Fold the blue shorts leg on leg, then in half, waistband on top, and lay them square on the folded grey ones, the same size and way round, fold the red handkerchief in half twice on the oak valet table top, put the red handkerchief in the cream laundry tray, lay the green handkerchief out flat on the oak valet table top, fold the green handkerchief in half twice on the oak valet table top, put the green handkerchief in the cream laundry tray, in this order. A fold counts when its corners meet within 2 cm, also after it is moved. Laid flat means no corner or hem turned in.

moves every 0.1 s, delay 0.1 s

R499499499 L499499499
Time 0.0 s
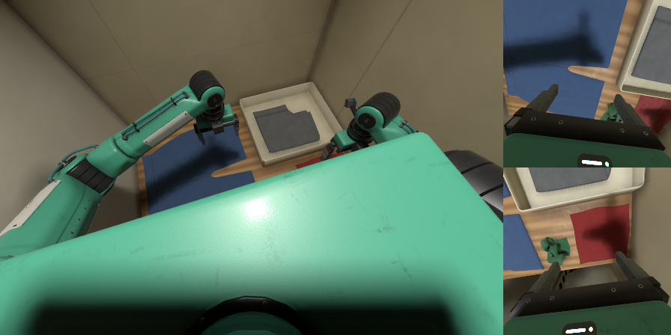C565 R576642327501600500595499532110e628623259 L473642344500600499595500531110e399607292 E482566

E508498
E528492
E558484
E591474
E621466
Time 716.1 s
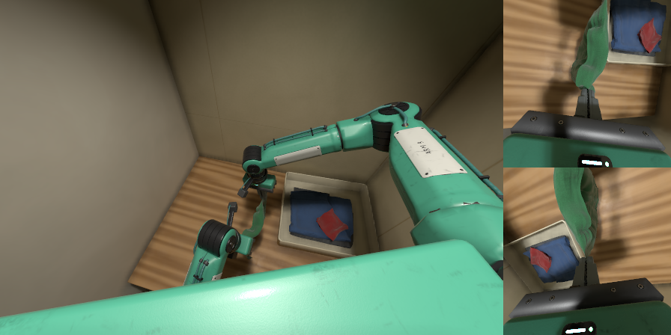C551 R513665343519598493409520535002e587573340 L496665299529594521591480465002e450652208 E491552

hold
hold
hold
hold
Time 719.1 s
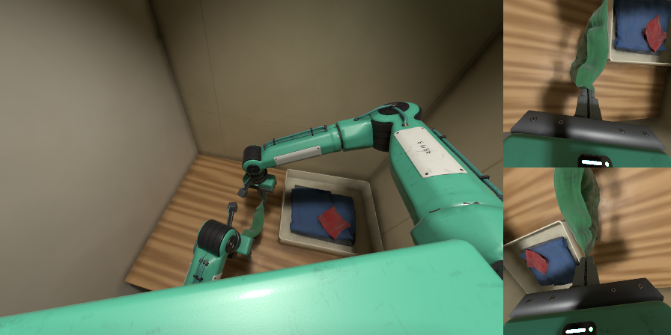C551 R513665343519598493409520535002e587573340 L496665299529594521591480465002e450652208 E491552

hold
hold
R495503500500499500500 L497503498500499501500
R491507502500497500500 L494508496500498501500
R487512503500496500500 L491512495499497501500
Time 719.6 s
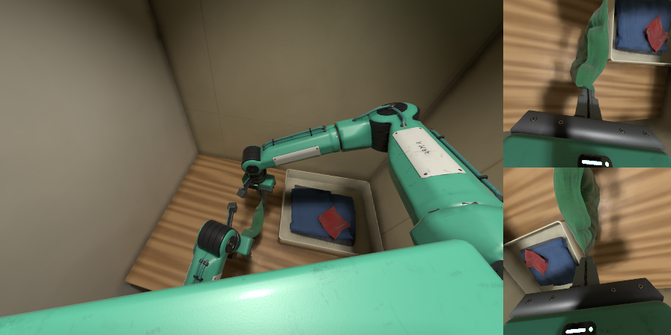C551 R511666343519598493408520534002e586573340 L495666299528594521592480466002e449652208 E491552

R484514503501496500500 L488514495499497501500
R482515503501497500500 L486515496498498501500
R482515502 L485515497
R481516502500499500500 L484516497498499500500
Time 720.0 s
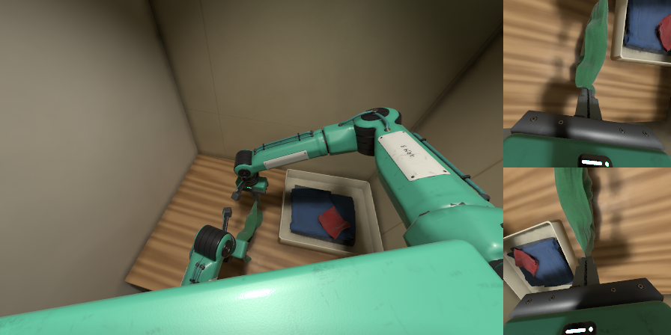C551 R504673345519598494407520530002e577578341 L490673297526595519593481470002e446651204 E491552

R480515502500498500500 L483516498498499501500
R480515501 L482515499498499501500
R480515500 L482515499498499501500
R480515500501499501500 L481516499498499501500
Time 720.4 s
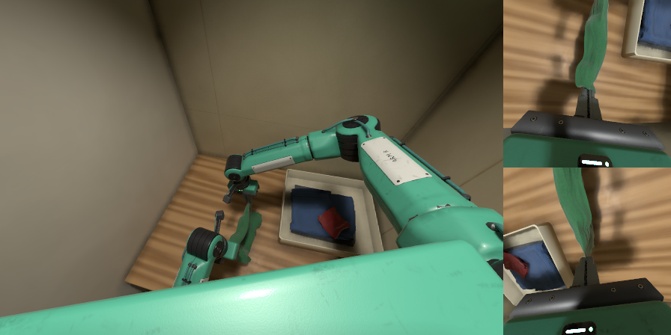C551 R496680346520598494406521528002e568584340 L483680297525595517594481472002e441651202 E491552

R480515500501498501500 L481515500498499500500
R481515501e475509497 L481515501498499500500
R481515500500499500500 L482516501498499501500
R481515502500498500500 L482516502
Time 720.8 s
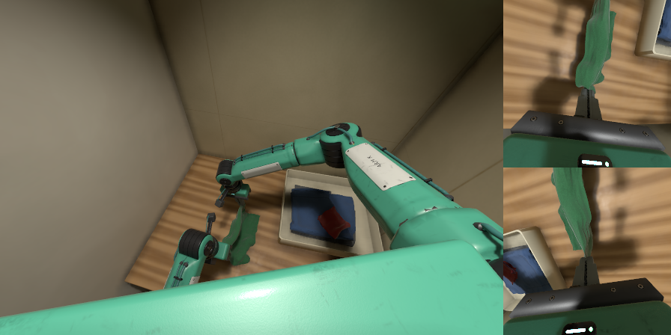C551 R489686346519598495406520527002e561587339 L476686297524596514594480473002e438651202 E491552

R481517501 L482516502499499501500
R482517502501499502500 L482516503498499502500
R482517503502500503500 L483517503498500504500
R482517503502500504500 L482518503498500505500
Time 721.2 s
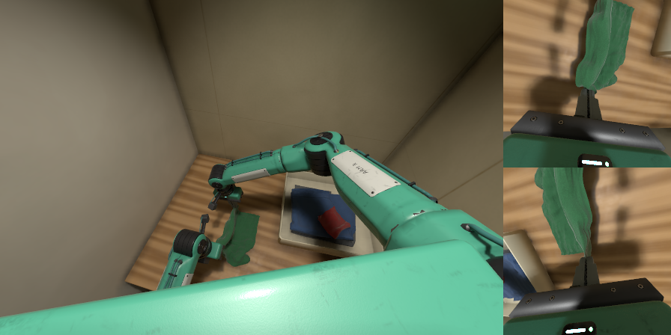C551 R480695347518598495405518525002e550594336 L467694299521597512595483475002e433651203 E491552

R482517503501500504500 L482518502499500505500
R483518503501500504500 L483518503499501505500
R483517503502500504500 L484517503499501505500
R485516502502500504500 L485516503499500504500
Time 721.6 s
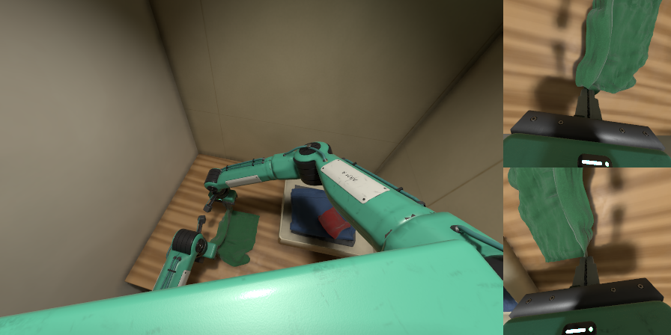C551 R473702349513599496404513526002e545598333 L461701300515598510596488474002e430651204 E491552

R487513502501499504500 L486514502499500503500
R491511502501500503500 L489511501499500503500
R493507501501500502500 L493507501
R497504500 L497503500500500501500
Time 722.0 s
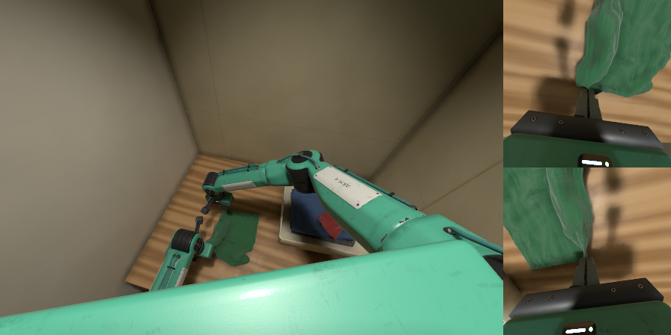C551 R468707350509600498404509526002e541603329 L455707301510599508596492474002e428651206 E491552

L499501500
hold
hold
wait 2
L502499499
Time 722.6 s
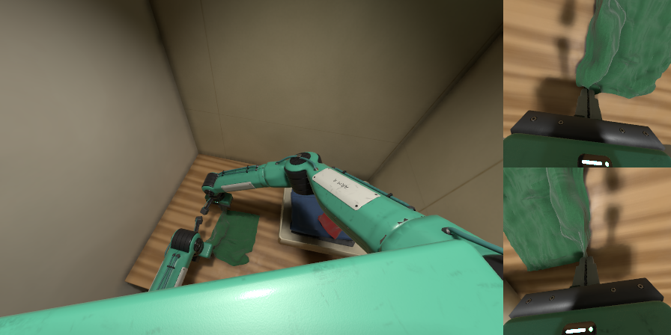C551 R468708350508600498404508525002e539604329 L455708302510599508596492474002e427651207 E491552

hold
hold
L501499499
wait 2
R499501500500500501500 L498502499500500502500
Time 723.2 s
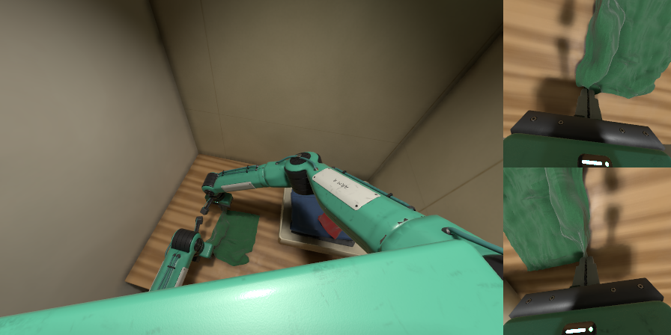C551 R468708350508600498404508525002e539604329 L455708302510599508596492474002e427651207 E491552

R496504501501500503500 L495505500499500503500
R493507501501500504500 L492507500499500504500
R491508502502500505500 L491508501499500505500
R489509503501500505500 L489510501498500505500
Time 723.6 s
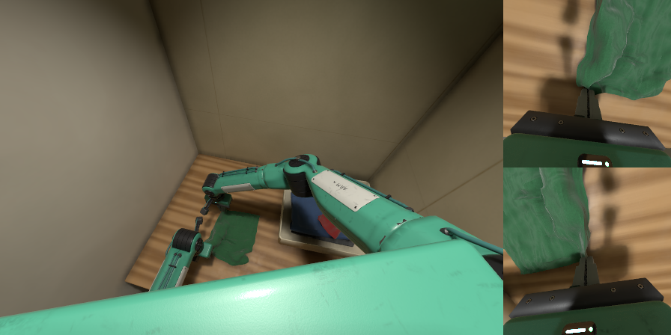C551 R465711351503600499403503526002e538606327 L452711302505600507597497475002e427651208 E491552

R488509503501500504500 L488510501498500504500
R489507503 L488508501498500502500
R491505502 L490505501
R493504501 L493504501499500501500
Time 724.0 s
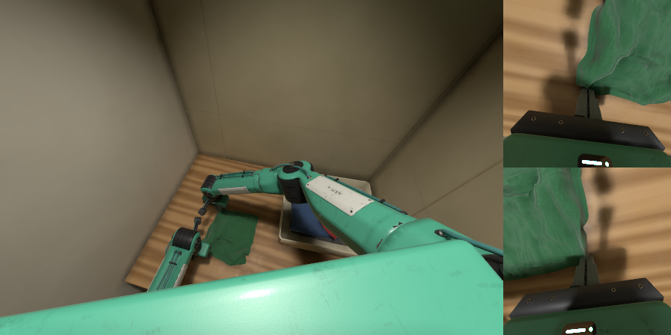C551 R460714352500600500403500526002e534608324 L447714303501600504597500475002e425652210 E491552

R495502501 L495503500499500501500
R498501500 L498501500
hold
hold
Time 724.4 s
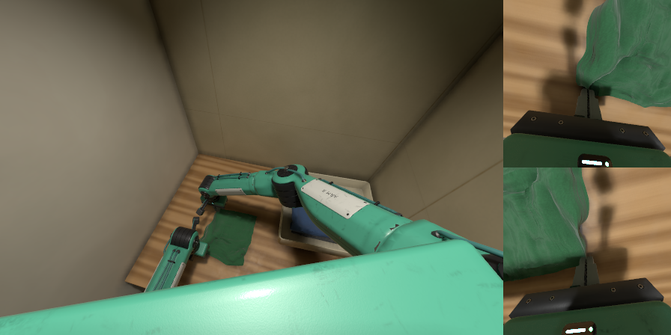C551 R458716353500600500403500526002e531609322 L445716303501600503597500475002e424652211 E491552

hold
R501500500 L501501499499500500500
R501502500 L500502499498500500500
R501503499 L500503499498500500500
R501502499501499500500 L501503500498500501500
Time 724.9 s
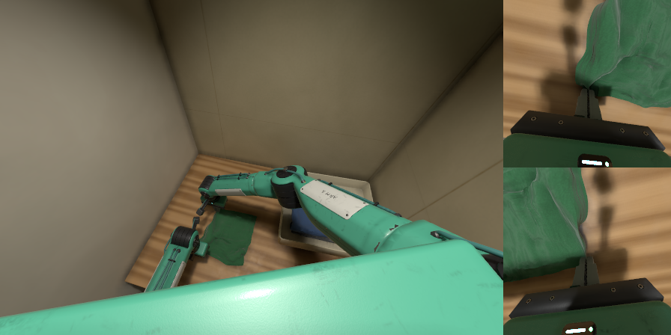C551 R458717353500600500403500526002e530610321 L445717303501600501597500475002e424652212 E491552

hold
R501500499 L501500499
hold
hold
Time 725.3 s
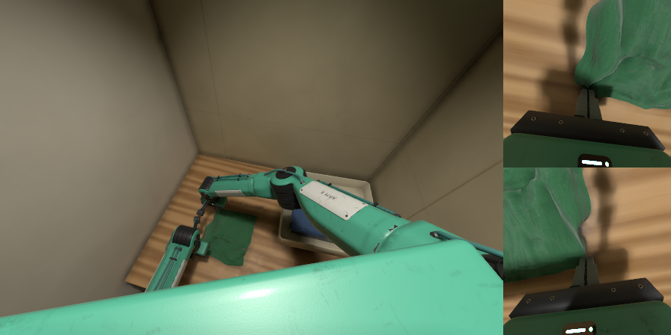C551 R458717353500600501403500525002e529610321 L445717303500600500597500475002e425652213 E491552

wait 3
R501500500
R501500500500500500510 L500501499500500500510
R499500499 L498501500
R497499500500500500513 L496500500500500500516
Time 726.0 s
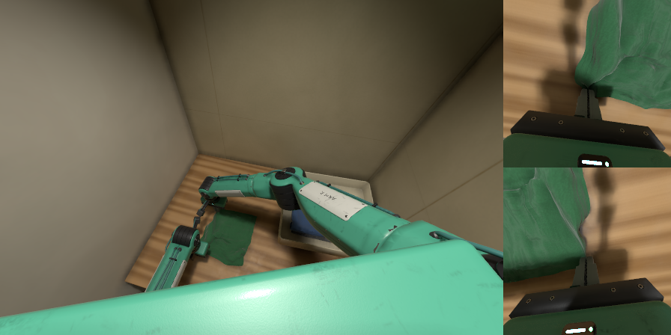C551 R458717353500600500403500525005e529610320 L445717303500600500597500475002e425652213 E491552

R496498500 L496499501
R496498500500500500506 L497499501500500500506
R497499500 L497499501
R498499500500500500506 L498499500500500500506
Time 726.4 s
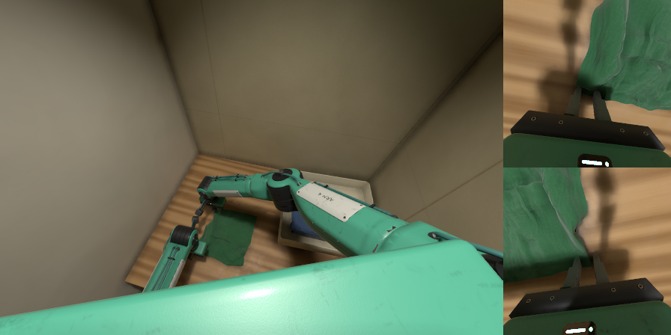C551 R457717353500600500403500525024e527611319 L443717304500600500597500474023e424652214 E491552

R498499500 L498500500
R498500500500500501506 L498501500500500500506
R497500500 L497501500
R497500500500500500506 L497501500500500500507
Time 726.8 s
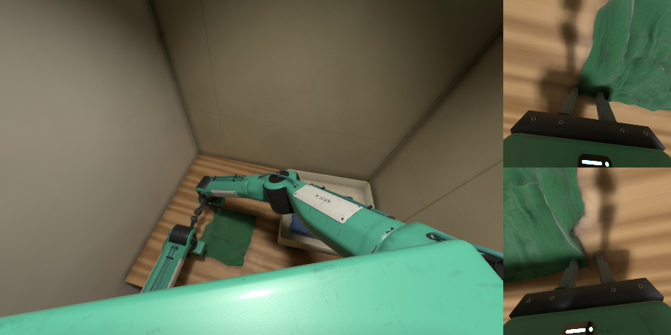C551 R455718354500600500403500525036e524611318 L442718304500600500597500474035e423652214 E491552

R497500500 L497500500
R498500500 L497500500
hold
hold
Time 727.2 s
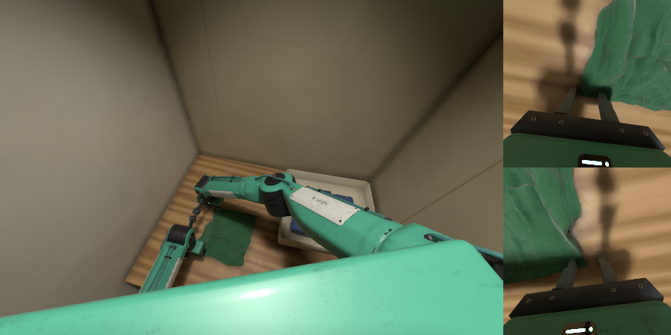C551 R454718354500600500403500525043e521611316 L441718304501600500597499474042e422652214 E491552

hold
hold
hold
R501492499501500500497 L500493499501500501497
R502483499 L500484499
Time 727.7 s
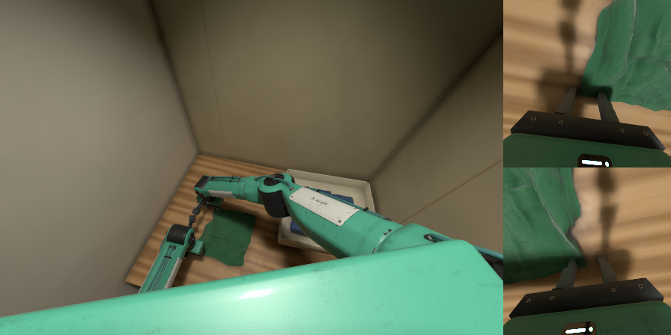C551 R453718354500600500403500525042e521611316 L441717304501600500597499474041e422652214 E491552

R505475499499500501500 L503475498503500500500
R508470499497501501500 L506471496506500499500
R513469499497501501500 L511470492509500498500
R518469499497501501500 L515471490511500498500
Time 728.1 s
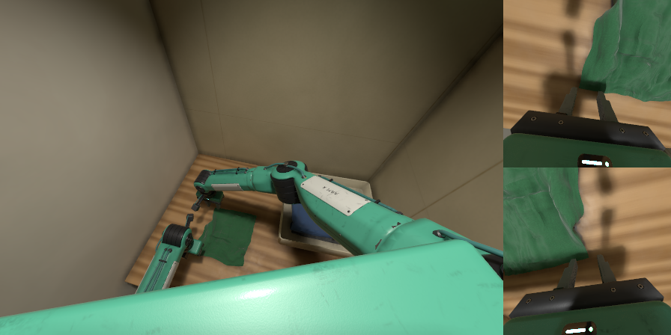C551 R455707354500600499403500526039e530607323 L442707303501600506597500474039e421651210 E491552

R523472499496500501500e534484520 L520473490511500497500
R526476498496500501500 L523476491510500497500
R527481497496500501500 L525481493509500498500
R525486497497500501500 L524486494508500498500
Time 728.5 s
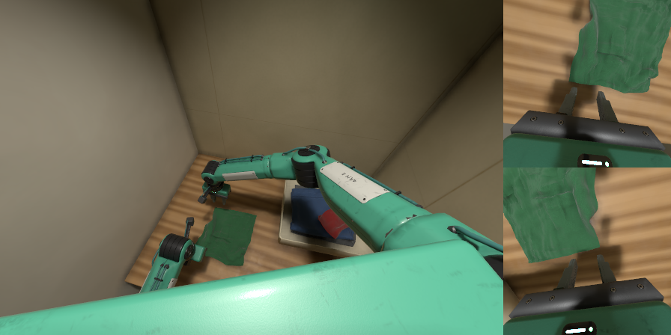C551 R466695354498600493403499526039e547599333 L451696299505597522597501475039e423648198 E491552

R521491498498500500500 L520491495506500498500
R515494498498500500500 L515494496504500499500
R508496498 L508497497
L503499499501500500500
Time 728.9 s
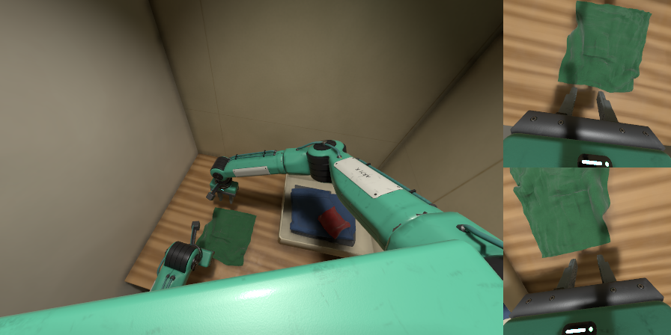C551 R472693354497600491403500526039e554598335 L457693298507596528597501475039e426648194 E491552

R501499499
hold
R500500499500500500496 L499499500500501500497
R496503499501500500500 L495502502499501500500
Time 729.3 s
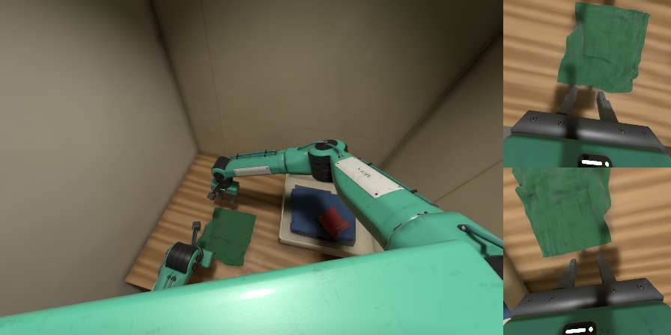C551 R472693354497600491403500526035e555598335 L457693298507596529597501474036e426648194 E491552

R491506498502500500496 L490506506497500501497
R486511498502500500500 L484511509494500502500
R483514497503500499496 L481514511493500502497
R483518497503500499500 L480518511492500502500
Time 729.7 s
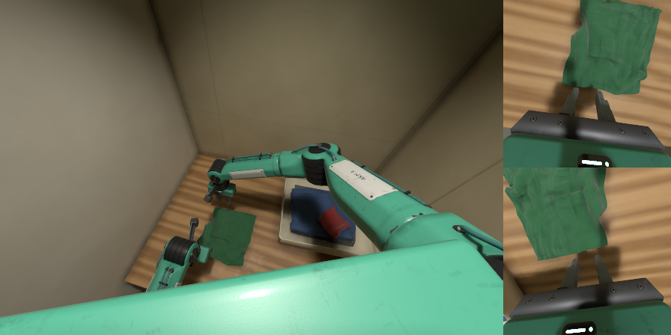C551 R467697353498600493403500526027e548600333 L451697302505597522597501474030e424649200 E491552

R484521497504500499496 L482521510491500502497
R487525498504500499500e473511487 L485524508490500502500
R489526498504500499497 L488525506490500502497
R493525499 L493525504492500502500
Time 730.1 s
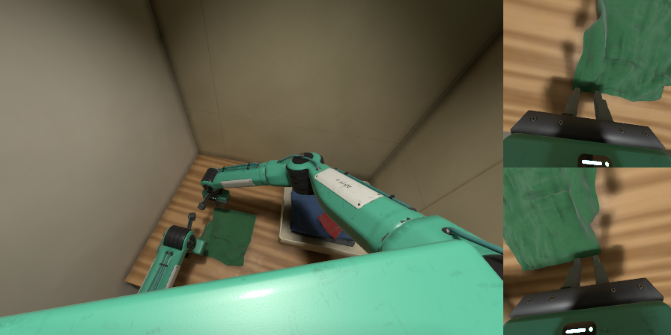C551 R462706352500600498403500526020e540604329 L445706305503599510597500474024e422651208 E491552

R496522499502500500500 L497523501494500502497
R499518499 L499518499495500502500
R501513499 L500513499
R501506499 L501506500499500501500
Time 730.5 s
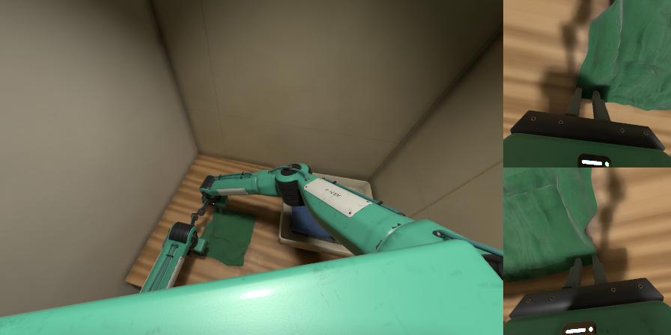C551 R460716352500600500403500526020e532610322 L443716306500600501597500474021e423652215 E491552

L501502499
L501499499500500500497
L501499499500500500496
hold
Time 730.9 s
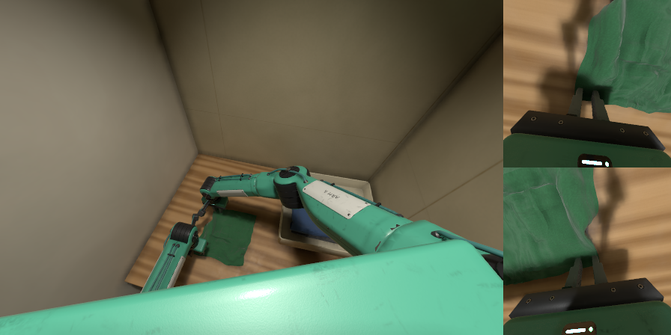C551 R460717352500600500403500526020e532611321 L443716306500600500597500474017e423652216 E491552

hold
L501500499
R501500499 L501501499
hold
R501500499 L501500500500500500503
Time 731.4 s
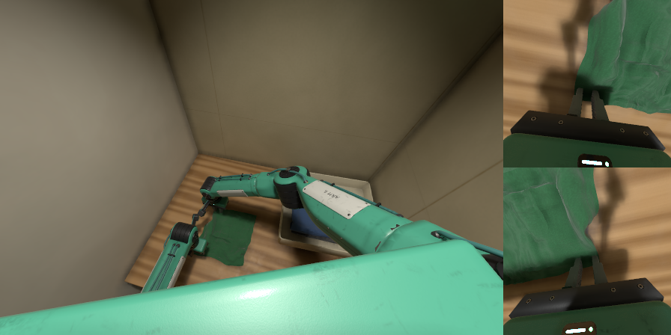C551 R460717352500600500403500526020e532611321 L443717306500600500597500474017e423652216 E491552

L501501500
R501500499
R501500499 L500501499
R501500499 L500501499
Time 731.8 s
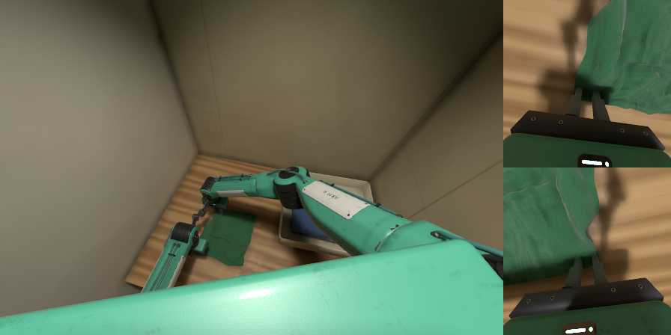C551 R460717352500600500403500526020e532611321 L443717306500600500597500474020e423652216 E491552

R500500499
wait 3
R501500499
hold
R501501499
hold
hold
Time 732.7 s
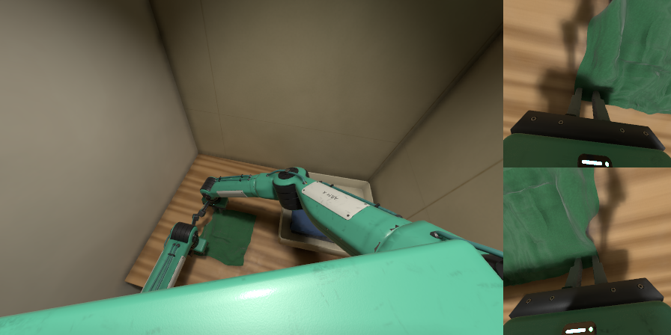C551 R460718352500600500403500526020e531611321 L443717307500600500597500474020e423652216 E491552

L501502499
hold
hold
hold
L500501499
hold
hold
L500502499
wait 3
L500501497
R501500499 L500501496
R501500500 L499501495
L499501495
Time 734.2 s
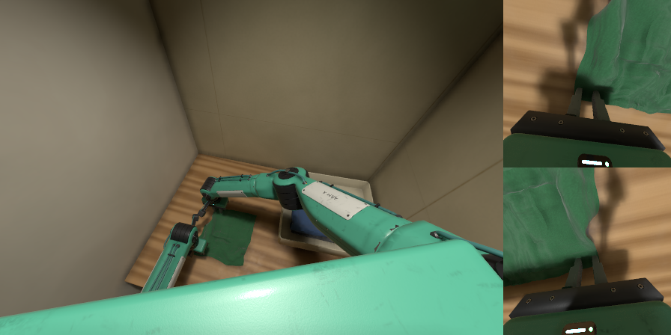C551 R460718352500600500403500526020e531611321 L443717306500600500597500474020e423652216 E491552

R501500500 L499501495
R502500500 L499501495
hold
L500501496
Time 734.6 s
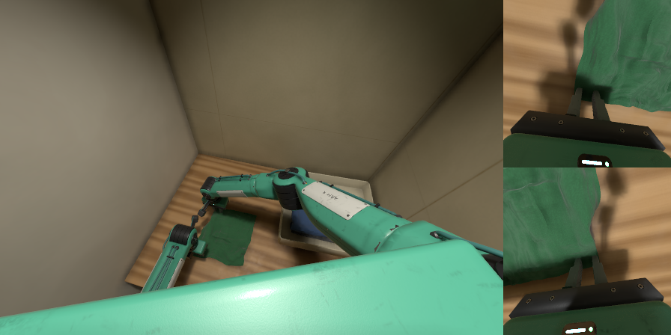C551 R460718352500600500403500526020e531611321 L443717304500600500597500474020e423652214 E491552

R501500500
hold
hold
hold
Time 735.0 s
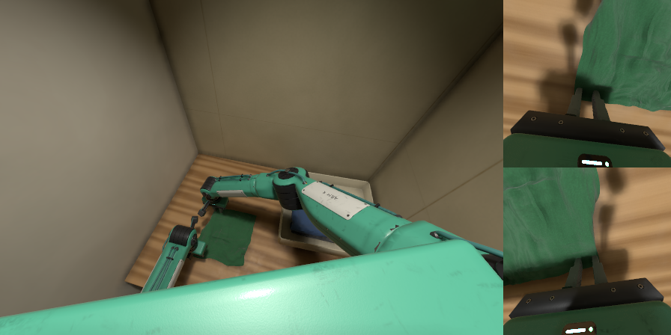C551 R460718353500600500403500526020e531611321 L443717304500600500597500474020e423652214 E491552

hold
R501497500
R503495499
R508495497
R513497496
R513500496
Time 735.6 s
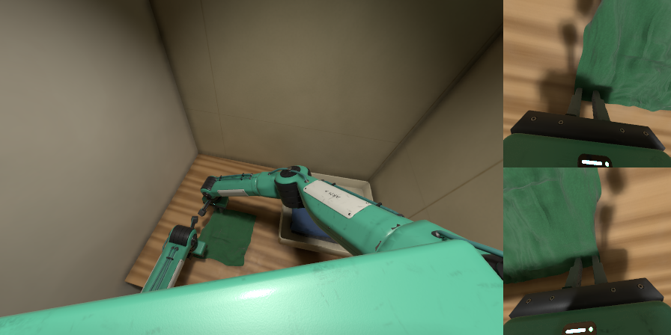C551 R462716352500600500403500526020e536610323 L443717304500600500597500474020e423652213 E491552

R510502497
R505502497
hold
hold
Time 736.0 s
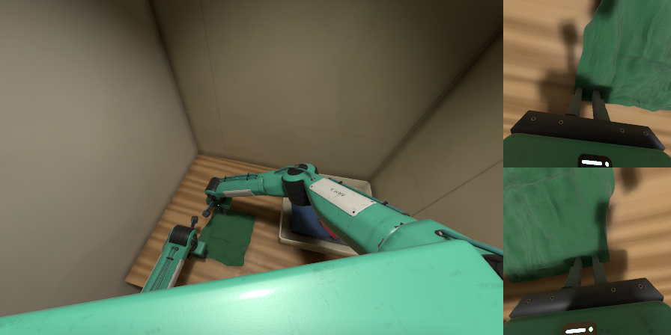C551 R465717351500600500403500526020e538611324 L443717304500600500597500474020e422652213 E491552

hold
R501500499
hold
R501501499
R501501500
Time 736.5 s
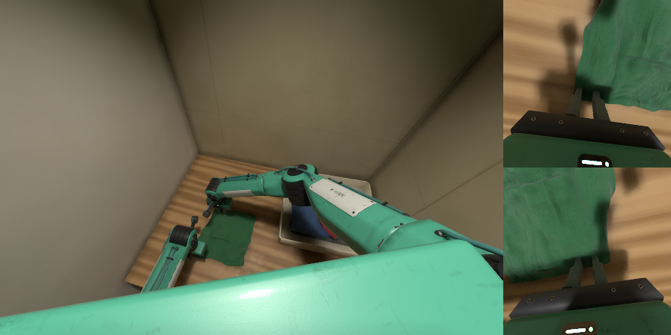C551 R465717351500600500403500526020e538611323 L443717304500600500597500474020e423652213 E491552

R501502499
hold
R501501499
hold
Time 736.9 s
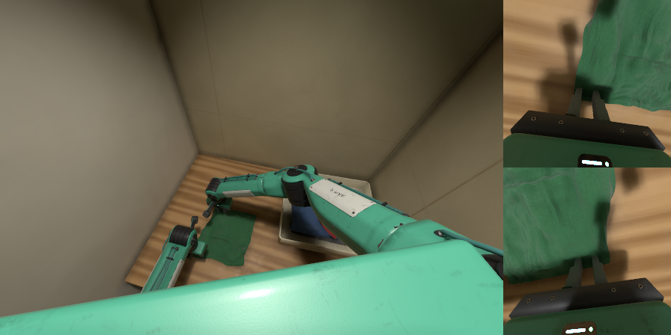C551 R465718352500600500403500526020e537611323 L443717304500600500597500474020e422652214 E491552

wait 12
R502492499 L501493498
R504483498499500500504 L504484498501500500504
R510480497 L515481497503500500500
R517482495498499500506 L527483494504499499506
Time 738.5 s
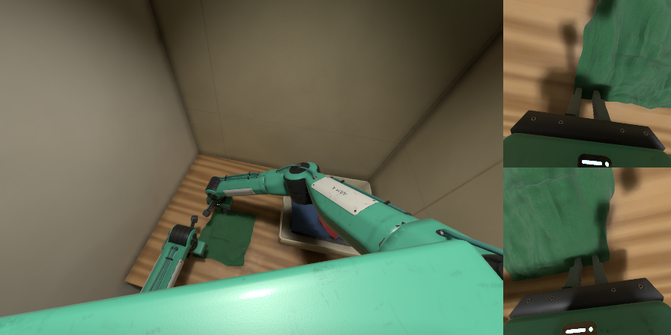C551 R466713351500600499403500526024e543608326 L444713303500600501597500474024e423651212 E491552

R524486495 L536486492504499499500
R527490494498500500506 L539490492503500499505
R529494494498500500500 L540495492503500500500
R531498493498500501500e530495505 L540498493
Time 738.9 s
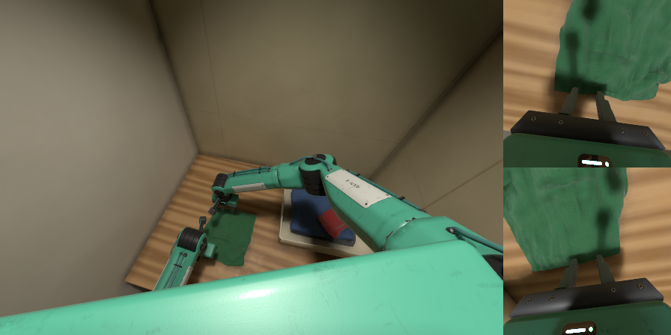C551 R475708349500600497403500525036e554606330 L458708301502600506597500475035e431652208 E491552

R533502492498500501500e531496503 L540502493502500499500
R535504491497500500500e531499501 L539504493
R533506491e528502499 L536507493
R529507492498500500500e523501498 L530507495501500500500
